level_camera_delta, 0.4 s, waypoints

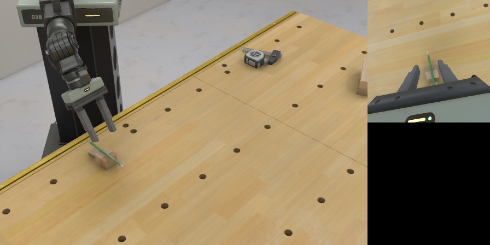R -236 938 1119, 36 86 -35, -70 0 -71, 50. Camera 1058, -1 63 78, 100 1 0

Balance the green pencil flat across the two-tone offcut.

R500482500501500502500
